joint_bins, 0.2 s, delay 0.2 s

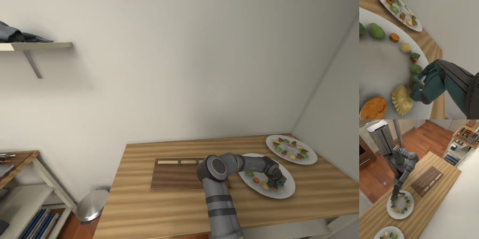R joints -10 69 -73 99 61 34 16, 386 -393 23, 0 -3 -100, -4 -100 3, 7, tips 14 24 90, 15 52 92, 5 36 59. Torso joints 533. Base. Camera 29 150 688, 85 -8 -52, -9 -100 0

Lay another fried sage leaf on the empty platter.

120 123 118 130 121 136 132 42 127 126 128 127 130 128 128 128 128 128 128 128 128
